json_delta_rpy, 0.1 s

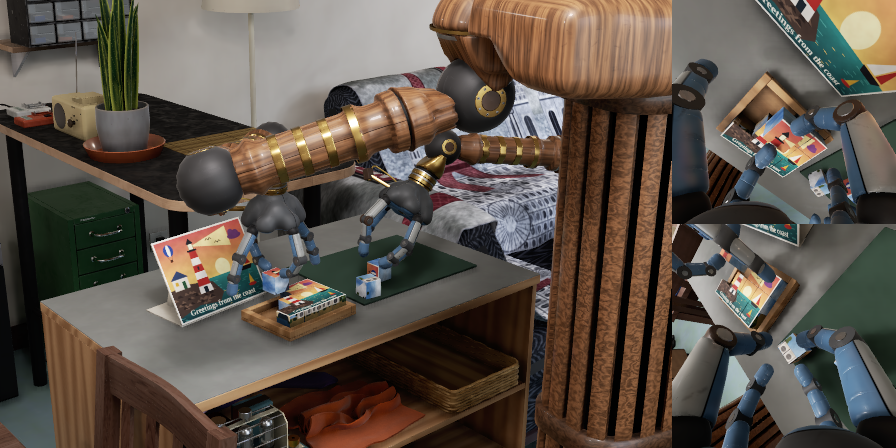R 530 168 97, -6 64 -77, 8 -77 -64, 50, tips 0 -35 179, 35 0 179, 0 35 179, -35 0 179. L 537 405 95, 1 -1 -100, 95 30 0, 33, tips 0 25 163, 115 0 177, 0 -28 163, -116 0 177. Base. Camera -1192 1174 857, 84 -44 -33, -47 -88 0

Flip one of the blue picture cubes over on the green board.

{"left": {"grip": 0.09}}
